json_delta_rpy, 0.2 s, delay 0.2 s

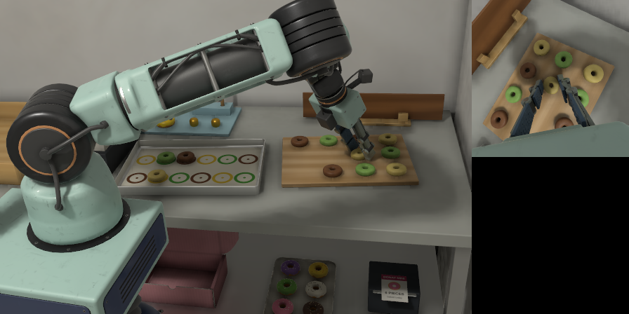R 596 -364 38, 40 -29 -87, -60 -80 -1, 37. Camera -559 -437 664, 83 27 -49, 26 -96 -8

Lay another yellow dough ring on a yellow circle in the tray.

{"arm": {"position": {"x": -2.5, "y": 19.7, "z": 20.3}}}
